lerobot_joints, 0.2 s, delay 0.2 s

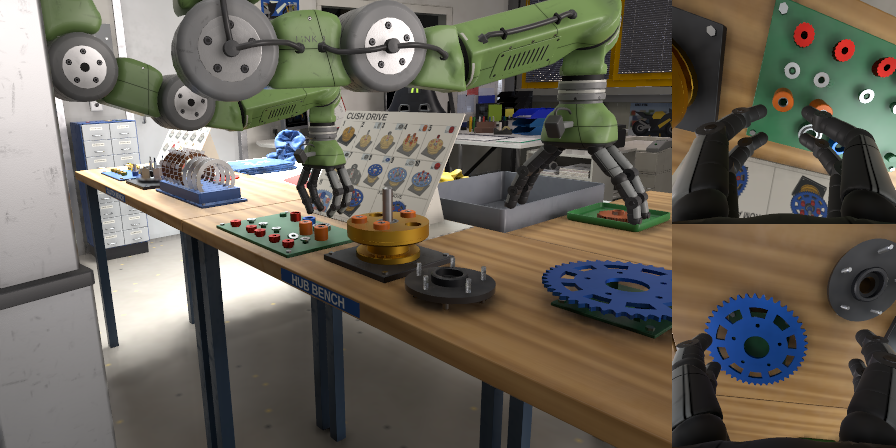R joints 27 -1 80 24 134 128 17, 506 -413 1002, 0 -1 -100, 0 100 -1, 126, tips 18 -85 140, 18 85 140, -18 85 140, -18 -85 140. L joints -8 0 58 41 43 -123 -32, 547 129 925, 0 0 -100, -12 99 0, 38, tips 19 27 146, 18 -27 147, -18 -27 147, -18 27 147. Torso joints 803. Base. Camera -272 -695 1183, 70 67 -25, 69 -72 -3
{"right_j1.pos": 26.7, "right_j2.pos": -1.3, "right_j3.pos": 80.0, "right_j4.pos": 24.0, "right_j5.pos": 133.7, "right_j6.pos": 128.3, "right_j7.pos": 17.3, "right_grip.pos": 100, "right_thumb_x.pos": 18.4, "right_thumb_y.pos": -85.1, "right_thumb_z.pos": 139.7, "right_index_x.pos": 18.4, "right_index_y.pos": 85.0, "right_index_z.pos": 139.9, "right_middle_x.pos": -18.4, "right_middle_y.pos": 85.0, "right_middle_z.pos": 139.9, "right_ring_x.pos": -18.4, "right_ring_y.pos": -85.0, "right_ring_z.pos": 139.9, "left_j1.pos": -8.3, "left_j2.pos": 0.1, "left_j3.pos": 58.3, "left_j4.pos": 40.8, "left_j5.pos": 42.9, "left_j6.pos": -123.4, "left_j7.pos": -31.8, "left_grip.pos": 30, "left_thumb_x.pos": 18.6, "left_thumb_y.pos": 26.7, "left_thumb_z.pos": 146.4, "left_index_x.pos": 18.4, "left_index_y.pos": -27.1, "left_index_z.pos": 146.7, "left_middle_x.pos": -18.4, "left_middle_y.pos": -27.2, "left_middle_z.pos": 146.9, "left_ring_x.pos": -18.4, "left_ring_y.pos": 27.0, "left_ring_z.pos": 146.9, "t1.pos": 803.0, "forward.pos": 0.0, "left.pos": 0.0, "turn_left.pos": 0.0}

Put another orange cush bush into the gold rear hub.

{"right_j1.pos": 26.7, "right_j2.pos": -1.3, "right_j3.pos": 80.0, "right_j4.pos": 24.0, "right_j5.pos": 133.7, "right_j6.pos": 128.3, "right_j7.pos": 17.3, "right_grip.pos": 100, "right_thumb_x.pos": 18.4, "right_thumb_y.pos": -84.8, "right_thumb_z.pos": 139.8, "right_index_x.pos": 18.4, "right_index_y.pos": 85.0, "right_index_z.pos": 140.3, "right_middle_x.pos": -18.4, "right_middle_y.pos": 85.0, "right_middle_z.pos": 140.3, "right_ring_x.pos": -18.4, "right_ring_y.pos": -85.0, "right_ring_z.pos": 140.3, "left_j1.pos": -8.5, "left_j2.pos": 0.6, "left_j3.pos": 55.5, "left_j4.pos": 41.0, "left_j5.pos": 40.9, "left_j6.pos": -120.1, "left_j7.pos": -33.5, "left_grip.pos": 30, "left_thumb_x.pos": 18.6, "left_thumb_y.pos": 27.4, "left_thumb_z.pos": 146.4, "left_index_x.pos": 18.4, "left_index_y.pos": -26.9, "left_index_z.pos": 146.7, "left_middle_x.pos": -18.4, "left_middle_y.pos": -26.5, "left_middle_z.pos": 146.9, "left_ring_x.pos": -18.4, "left_ring_y.pos": 27.1, "left_ring_z.pos": 146.9, "t1.pos": 803.0, "forward.pos": 0.1, "left.pos": 0.0, "turn_left.pos": 0.0}
